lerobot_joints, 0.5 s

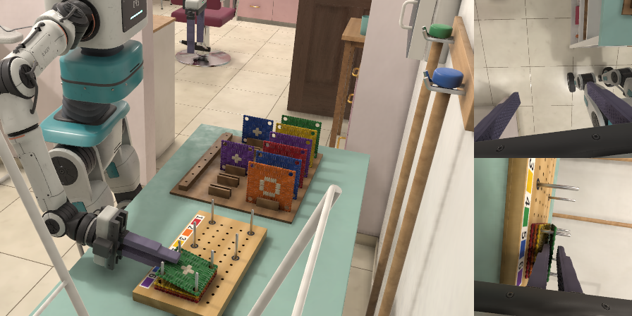R joints 58 86 -127 79 -84 -60 96, 435 -636 66, 98 -11 -16, 16 -3 99, 14. L joints 92 98 -74 143 105 -101 47, 241 350 222, 0 0 -100, 0 -100 0, 128. Torso joints 390. Base. Camera 668 -1453 775, -12 87 -48, 98 17 6
{"right_j1.pos": 57.5, "right_j2.pos": 85.7, "right_j3.pos": -127.2, "right_j4.pos": 79.3, "right_j5.pos": -84.0, "right_j6.pos": -59.6, "right_j7.pos": 96.3, "right_grip.pos": 11, "left_j1.pos": 91.6, "left_j2.pos": 98.0, "left_j3.pos": -73.5, "left_j4.pos": 143.4, "left_j5.pos": 104.6, "left_j6.pos": -100.8, "left_j7.pos": 46.7, "left_grip.pos": 100, "t1.pos": 389.6, "forward.pos": 0.0, "left.pos": 0.0, "turn_left.pos": 0.0}

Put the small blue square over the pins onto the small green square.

{"right_j1.pos": 54.9, "right_j2.pos": 89.8, "right_j3.pos": -127.9, "right_j4.pos": 85.3, "right_j5.pos": -84.6, "right_j6.pos": -63.7, "right_j7.pos": 93.8, "right_grip.pos": 11, "left_j1.pos": 91.6, "left_j2.pos": 98.0, "left_j3.pos": -73.5, "left_j4.pos": 143.4, "left_j5.pos": 104.5, "left_j6.pos": -100.8, "left_j7.pos": 46.8, "left_grip.pos": 100, "t1.pos": 389.6, "forward.pos": 0.0, "left.pos": 0.0, "turn_left.pos": 0.0}
